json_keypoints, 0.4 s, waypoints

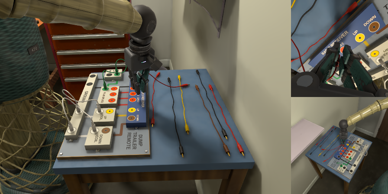R 667 -91 99, -12 13 -98, -73 -68 0, 10. Camera 850 -690 493, -21 79 -58, 97 23 -3
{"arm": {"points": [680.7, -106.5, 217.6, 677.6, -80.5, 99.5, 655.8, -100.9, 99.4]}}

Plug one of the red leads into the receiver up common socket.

{"arm": {"points": [677.2, -98.9, 197.6, 655.8, -62.1, 85.0, 641.3, -76.0, 85.0]}}
